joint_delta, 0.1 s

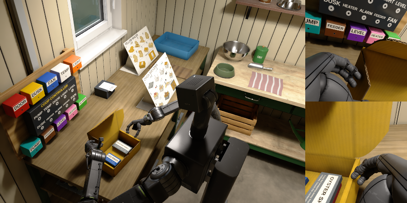R joints 51 64 -81 118 35 -29 96, 476 -139 83, 1 68 -74, 99 -10 -8, 48, tips 15 9 104, 22 69 105, 5 69 105, -8 34 54, -18 33 49. L joints 49 60 -60 122 45 -40 106, 515 106 199, 12 -83 -54, -95 -25 17, 32, tips 12 -19 105, 20 -66 104, 5 -61 105, -8 -34 55, -17 -32 49. Torso joints 796. Base. Camera -130 709 1210, 38 -67 -64, -84 -54 6

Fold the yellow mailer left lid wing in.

R494493500495491496504498t497501500i498498500m500500500r500500499l500500500 L507498495493517506482496t500500500i501507501m500501500r500500501l500500500 B500500500
